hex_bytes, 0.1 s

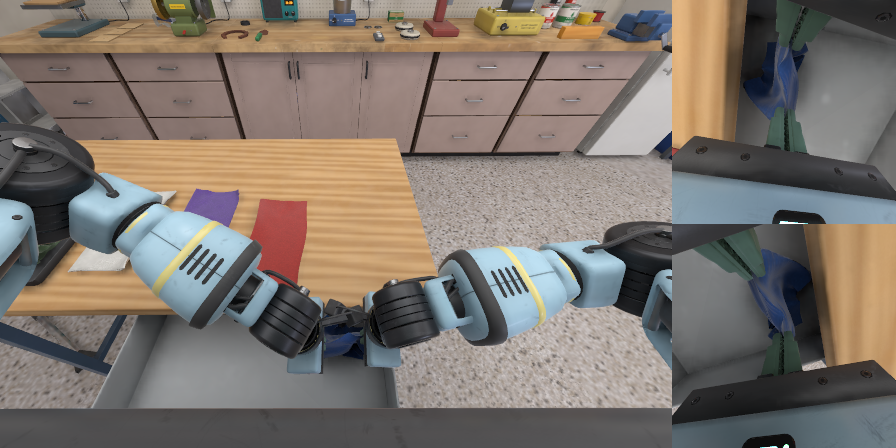R 60 534 171, -14 97 18, 3 -18 98, 3. L -32 535 160, 16 98 15, 0 15 -99, 3. Base. Head 0 49. Camera 1356, 0 75 66, 100 0 0

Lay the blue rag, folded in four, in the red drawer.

7FC7908147D78007FEFFF7FD8648188227FE80EF28800800800800800
